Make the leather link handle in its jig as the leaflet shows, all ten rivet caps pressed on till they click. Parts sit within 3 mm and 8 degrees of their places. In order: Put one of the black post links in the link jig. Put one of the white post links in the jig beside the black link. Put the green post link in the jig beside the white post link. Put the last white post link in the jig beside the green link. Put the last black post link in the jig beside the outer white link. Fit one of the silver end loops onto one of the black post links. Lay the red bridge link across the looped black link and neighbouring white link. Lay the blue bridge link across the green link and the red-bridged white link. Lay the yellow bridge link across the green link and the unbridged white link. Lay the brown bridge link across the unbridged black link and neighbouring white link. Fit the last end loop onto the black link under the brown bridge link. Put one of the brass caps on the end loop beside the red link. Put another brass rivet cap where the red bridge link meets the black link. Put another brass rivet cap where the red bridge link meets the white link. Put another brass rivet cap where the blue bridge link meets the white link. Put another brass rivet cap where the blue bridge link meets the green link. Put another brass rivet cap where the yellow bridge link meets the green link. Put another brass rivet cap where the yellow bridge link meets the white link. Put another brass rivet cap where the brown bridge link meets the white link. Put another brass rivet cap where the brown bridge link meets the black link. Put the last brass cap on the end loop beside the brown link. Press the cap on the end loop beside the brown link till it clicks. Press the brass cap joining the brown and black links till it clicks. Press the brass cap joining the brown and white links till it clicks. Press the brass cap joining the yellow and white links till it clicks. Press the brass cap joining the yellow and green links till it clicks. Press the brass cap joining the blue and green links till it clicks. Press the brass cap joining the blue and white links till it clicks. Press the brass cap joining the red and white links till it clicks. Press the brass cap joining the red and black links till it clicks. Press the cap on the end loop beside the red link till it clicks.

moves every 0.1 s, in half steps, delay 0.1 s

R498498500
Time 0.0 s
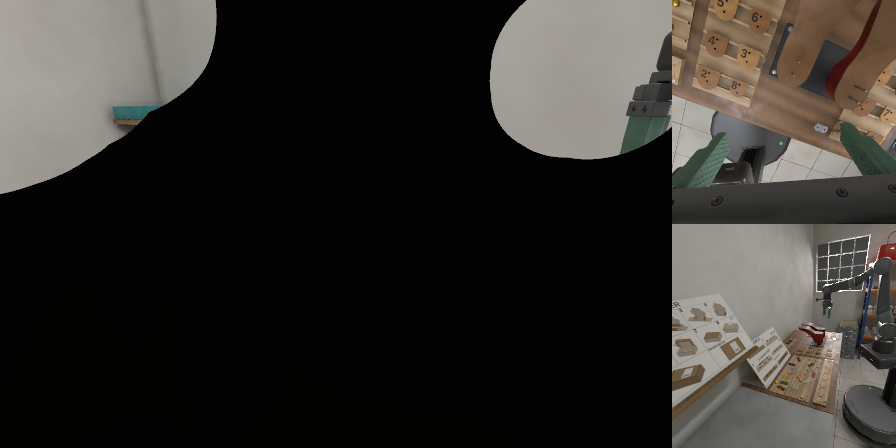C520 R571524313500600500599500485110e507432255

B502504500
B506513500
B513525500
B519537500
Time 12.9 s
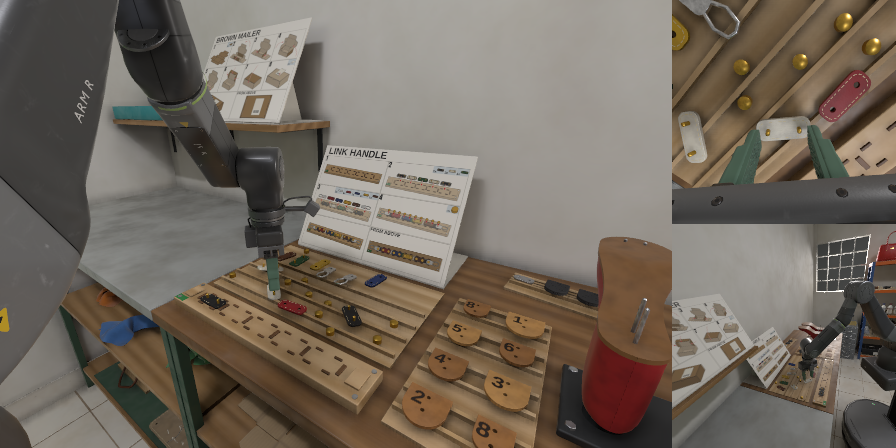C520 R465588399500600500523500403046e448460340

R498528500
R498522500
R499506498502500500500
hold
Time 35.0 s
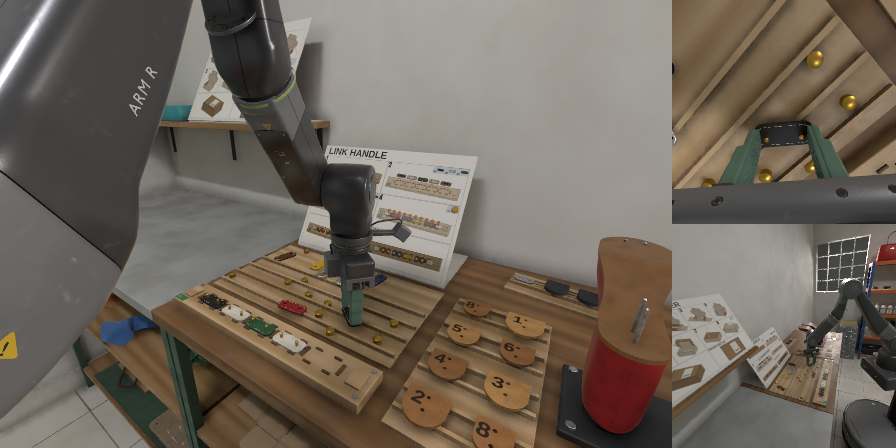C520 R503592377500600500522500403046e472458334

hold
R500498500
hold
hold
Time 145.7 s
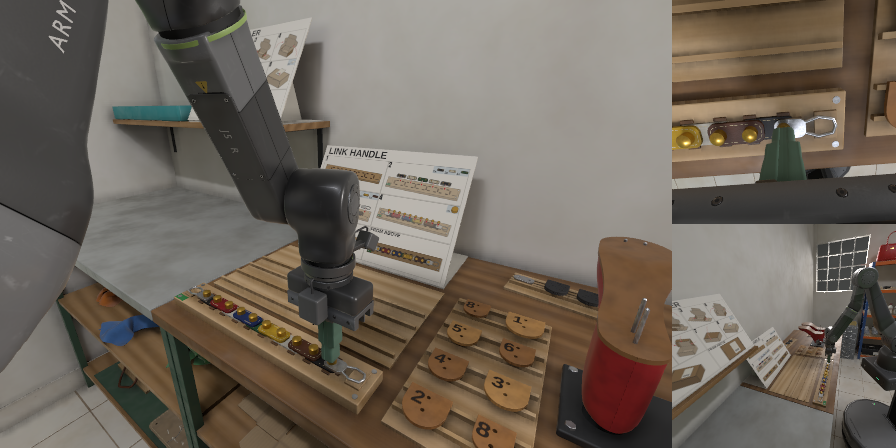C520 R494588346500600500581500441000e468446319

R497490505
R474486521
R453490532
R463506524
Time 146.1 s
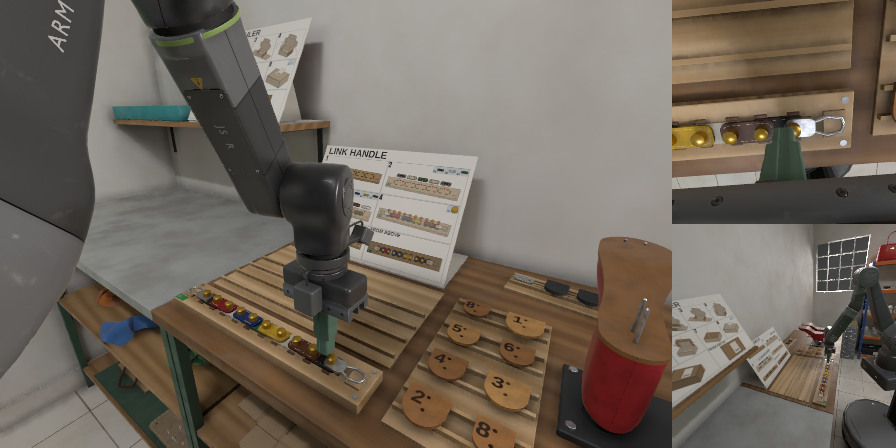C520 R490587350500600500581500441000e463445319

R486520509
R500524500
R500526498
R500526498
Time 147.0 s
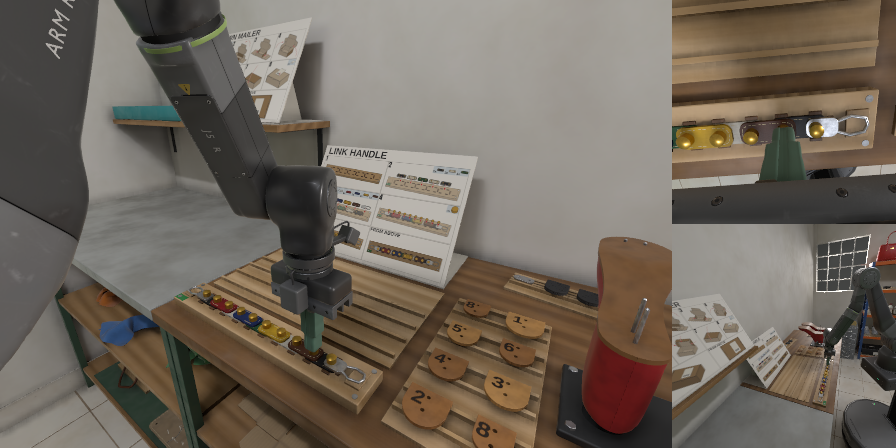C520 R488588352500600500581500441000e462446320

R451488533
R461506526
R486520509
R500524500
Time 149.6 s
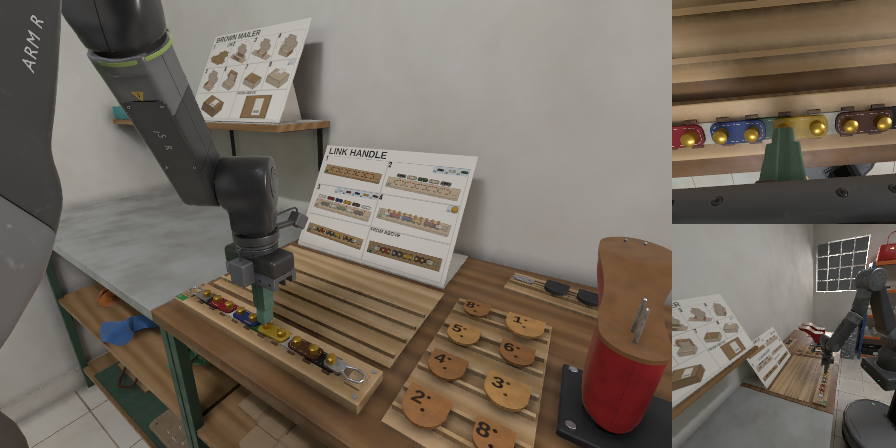C520 R467588367500600500581499441000e449448325

R500526498
R500526498
hold
hold
R500506498
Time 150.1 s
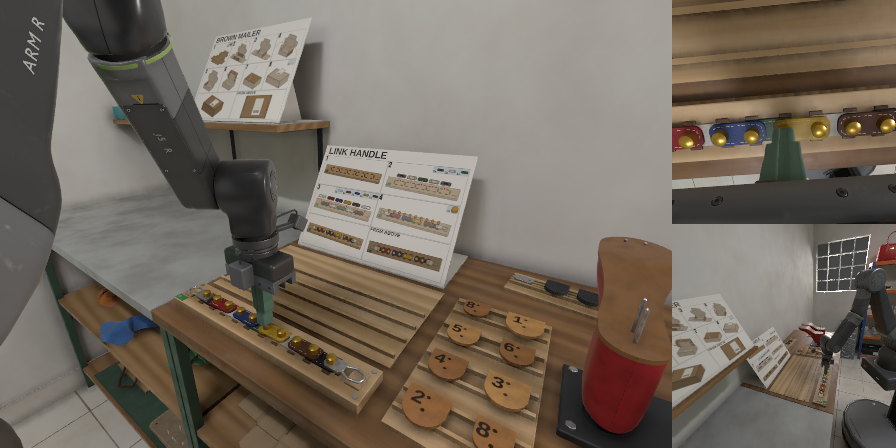C520 R467588367500600501581500441000e449448327

R498490501
R475486519
R455488532
R463506524
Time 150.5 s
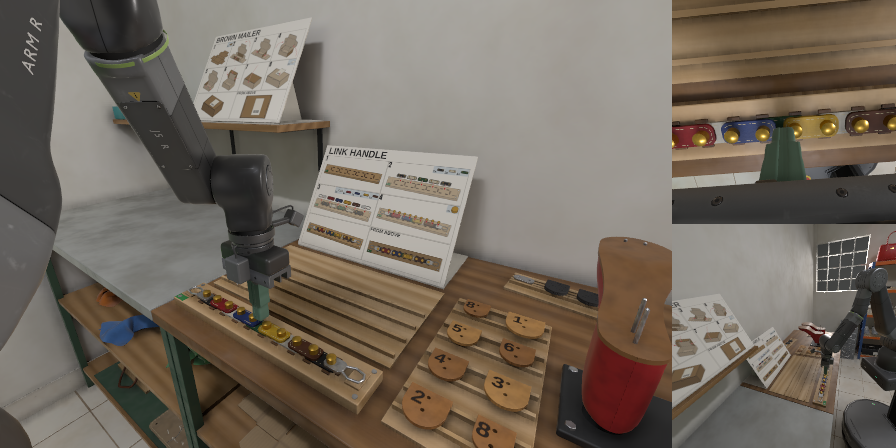C520 R463587370500600500581500441000e448448326

R487520509
R500524500
R500526498
R500526498
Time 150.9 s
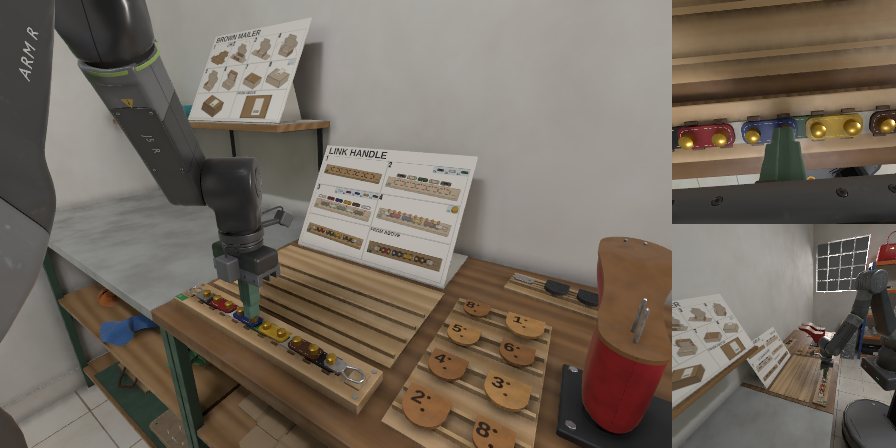C520 R460588372500600500581500441000e445450328

hold
hold
R500506498
R498490501
R477486517
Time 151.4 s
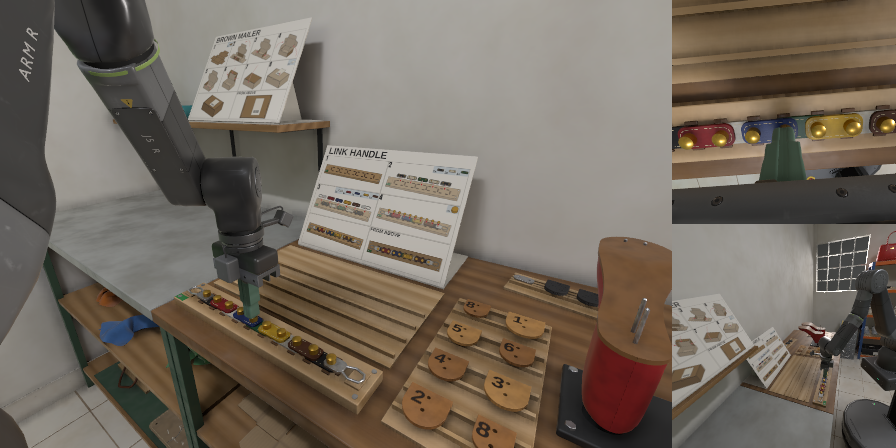C520 R460588372500600500581500441000e445450328

R458488531
R465506525
R486520509
R500524500
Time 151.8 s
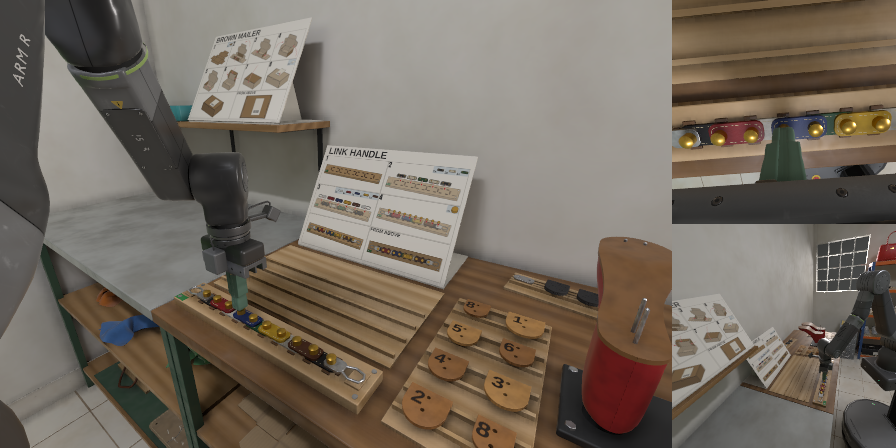C520 R453588377500600500581499441000e442451329

R500528498
hold
hold
R500506498
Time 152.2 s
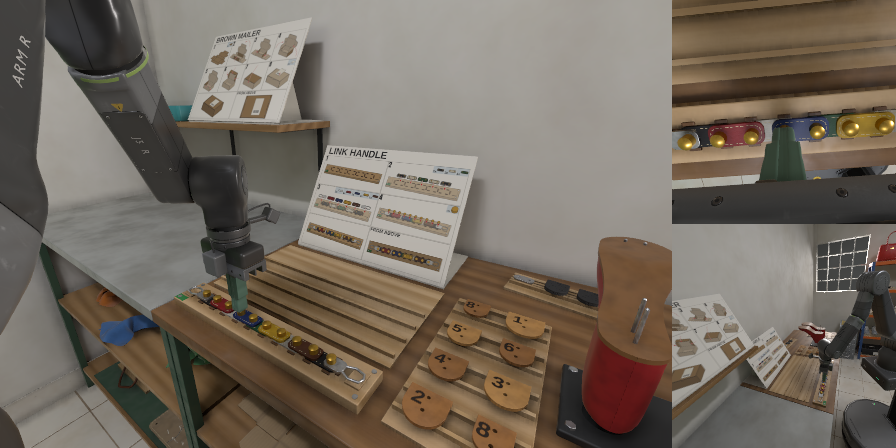C520 R453588377500600500581500441000e441451330

R496490501
R473486518
R453488532
R464506522
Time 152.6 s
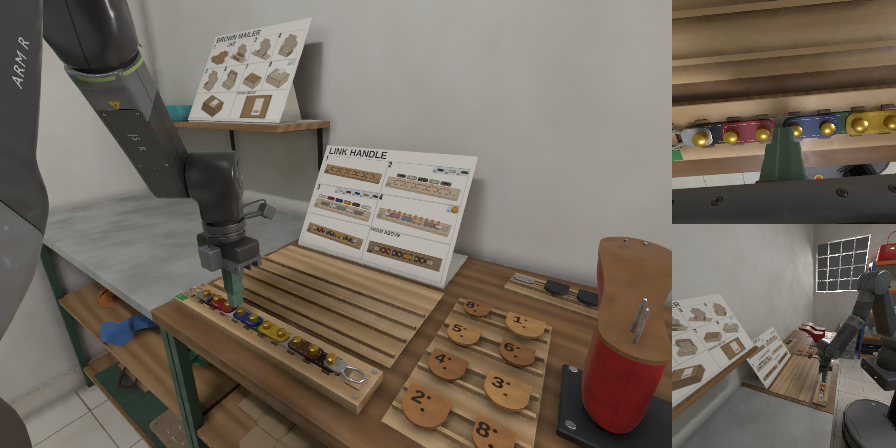C520 R450587380500600500581500441000e440451329

R488520507
R500524500
R502526499
R502526499
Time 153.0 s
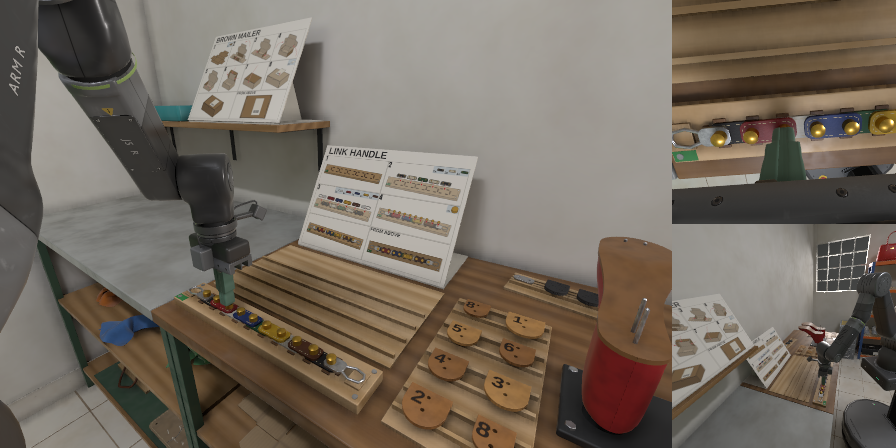C520 R446588382500600500581500441000e438453331

hold
hold
R502506499
R498490501
R475486519
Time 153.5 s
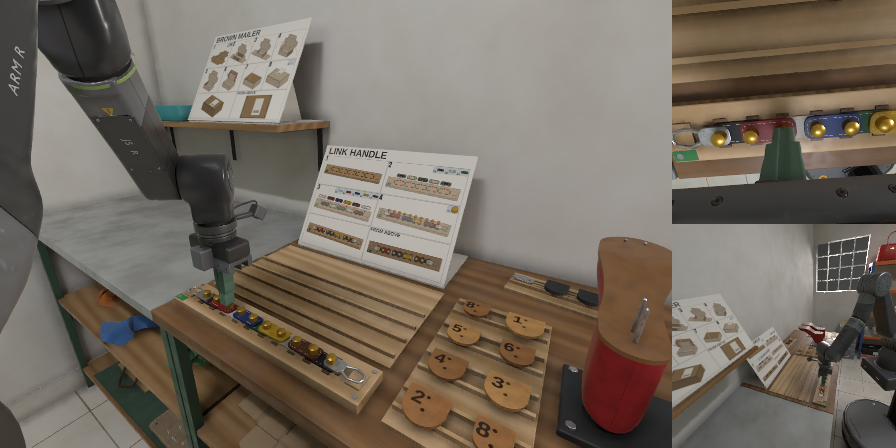C520 R446588382500600500581500441000e438452331

R453488534
R463506524
R488520507
R500524498
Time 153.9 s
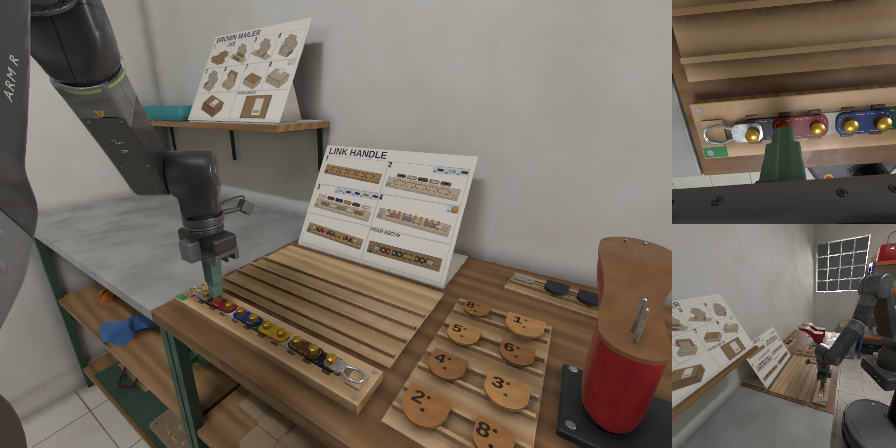C520 R439588387500600500581500441000e434454332

R502526499
hold
R502526499
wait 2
R500506498
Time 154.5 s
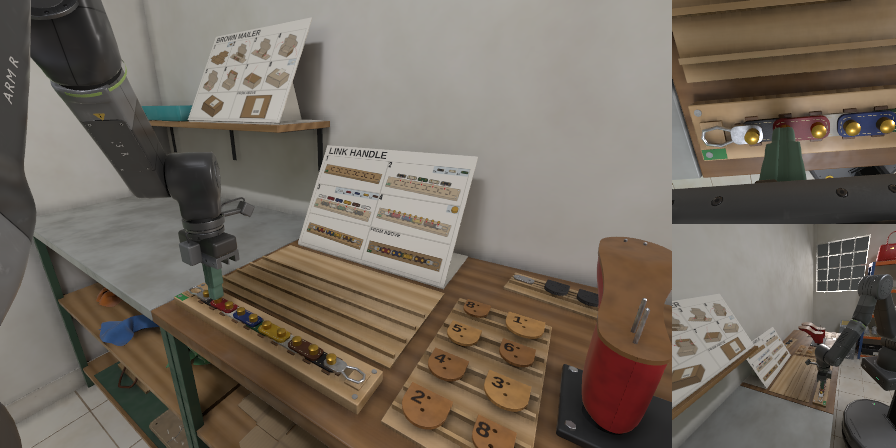C520 R439588387500600500581500441000e434455333

R498488501
R475484517
R456490530
R463508524
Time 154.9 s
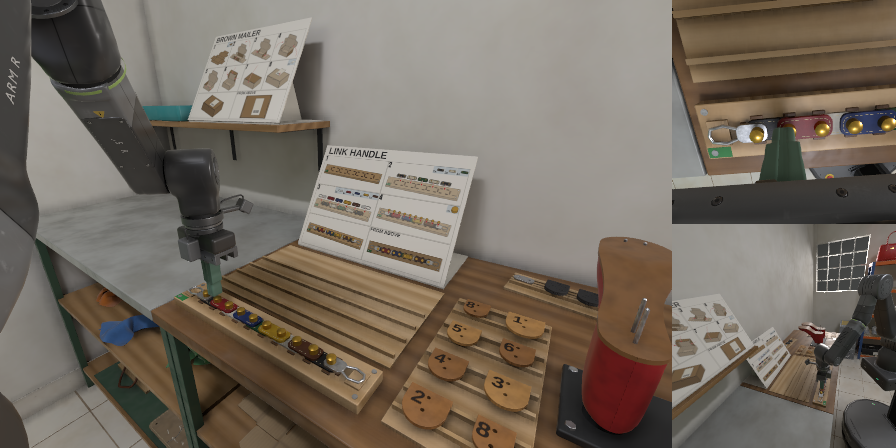C520 R437587388500600500581500441000e433454332

R488520507
R500524498
R501526496
R501526496
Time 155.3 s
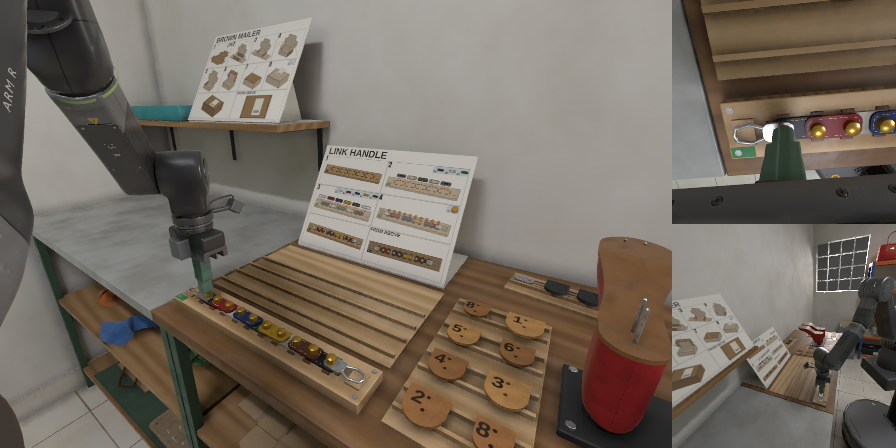C520 R432588392500600500581500441000e430457335

hold
hold
R501486496
R499446494498500500540
R493412486500500500540
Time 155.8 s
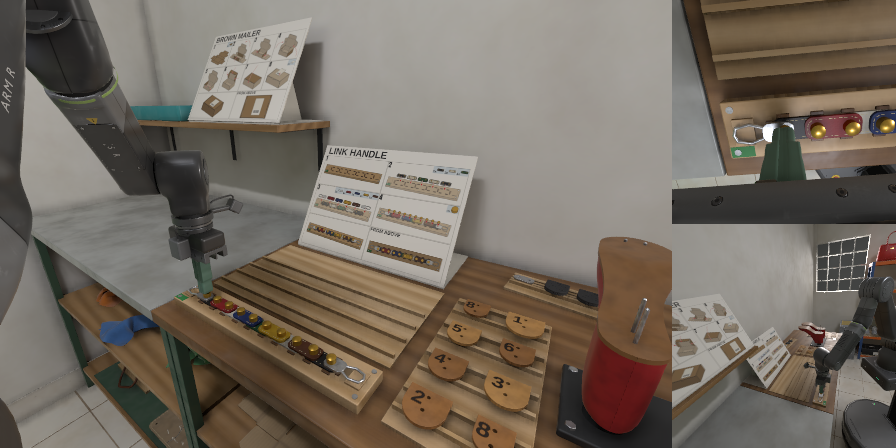C520 R432586392500600500581500441000e431454332

R484404472502500500540
R471412458502500500540
R465426450500500500540
R465448450498500500540
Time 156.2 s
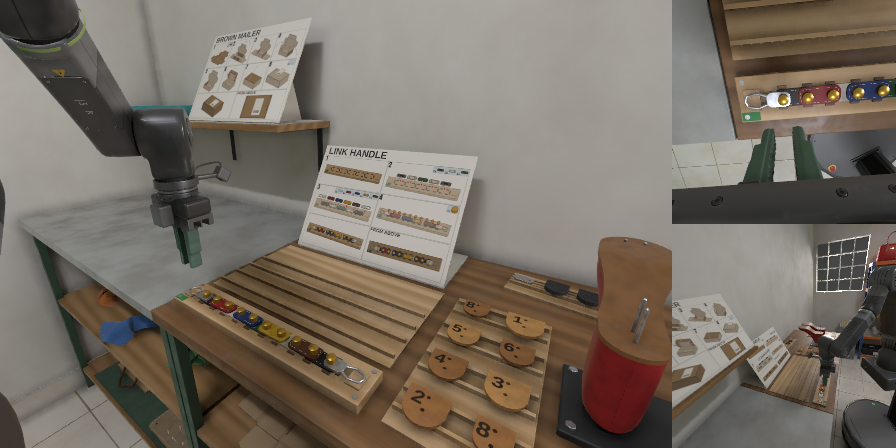C520 R428567385500600501581500441038e431443316

R472470460500500500540
R485486476500500502540
R496494491500500502524
hold
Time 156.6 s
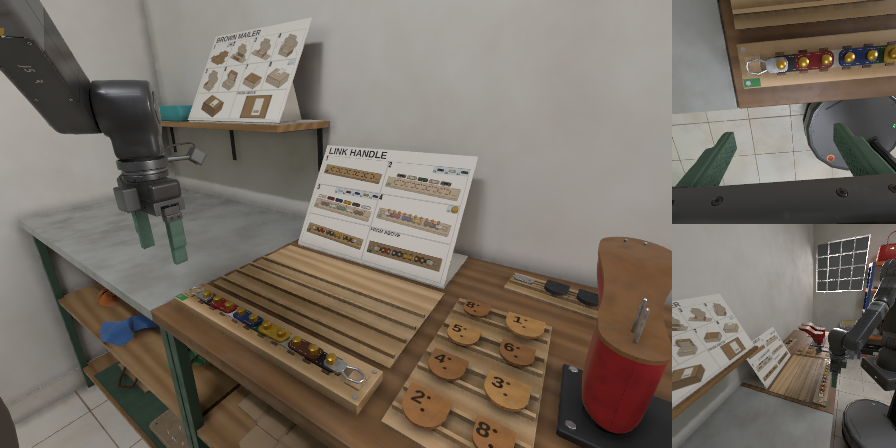C520 R423561378500600500581500441110e431440310

hold
hold
R500500498
hold
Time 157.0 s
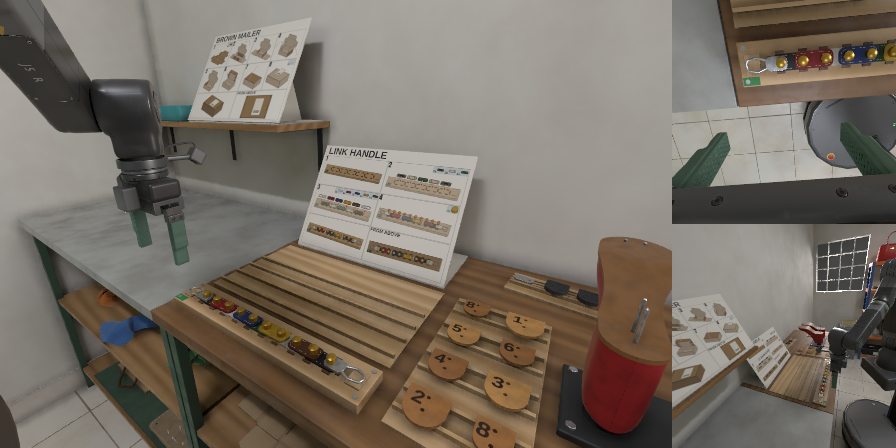C520 R423561378500600500581500441110e431440310

R502500499
R502500499
hold
R500500498
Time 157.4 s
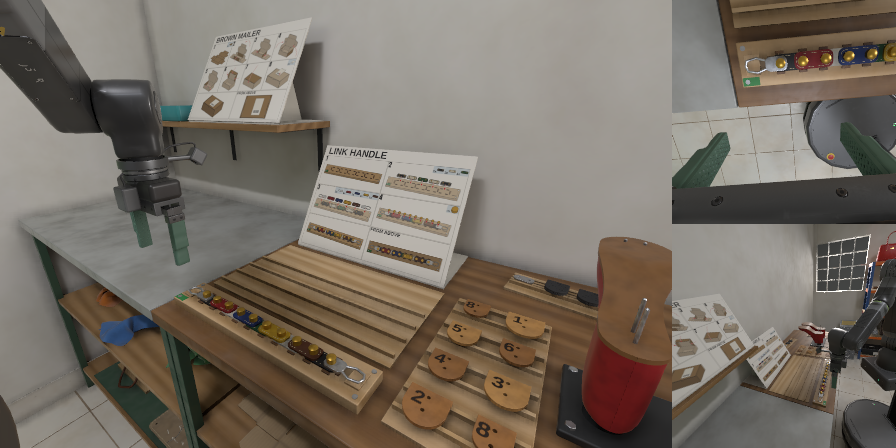C520 R423562379500600500581500441110e431441310

hold
hold
hold
hold
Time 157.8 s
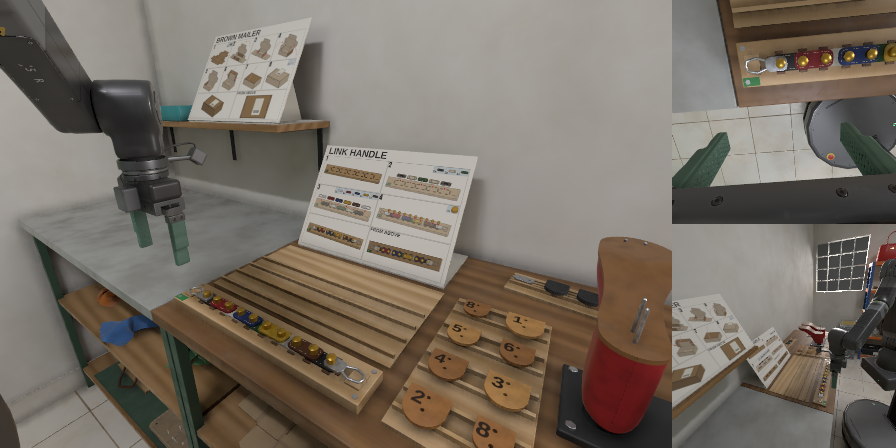C520 R423562379500600500581500441110e431441310

done
